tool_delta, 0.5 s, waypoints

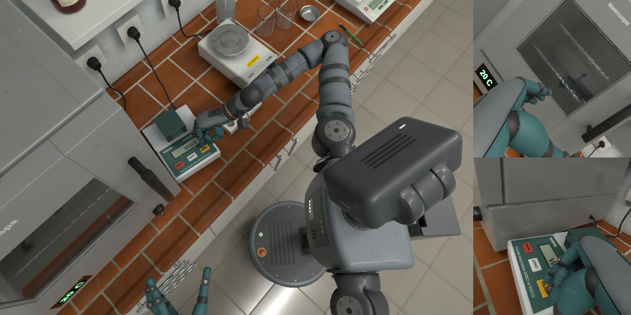R -94 882 350, -21 87 -44, -98 -18 10, 0, tips 21 44 80, 17 48 125, 6 44 75, -10 40 66, -22 39 60. L -113 677 -32, -19 1 98, 98 5 19, 96, tips 15 12 123, 21 -106 124, 4 -106 125, -13 -107 122, -28 -104 102. Camera 958, 1 94 33, 100 -1 0

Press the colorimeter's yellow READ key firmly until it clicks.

R542508405500500500500t500500500i500500500m500499501r500500500l500500500 L501501500500500500500
